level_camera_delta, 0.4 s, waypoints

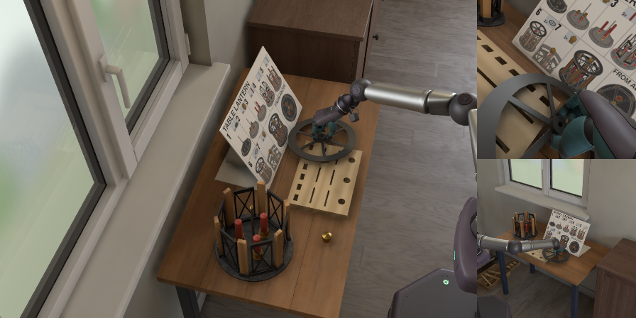R 209 1604 1420, -5 99 -14, -100 -4 5, 9, tips 13 30 124, 15 63 125, 7 45 62, -10 43 56, -22 41 51. Base. Camera 1631, -4 77 64, 100 5 0

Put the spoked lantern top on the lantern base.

R504476499508500502491t502523492i504476491m500500500r500500500l501499501 B500500500
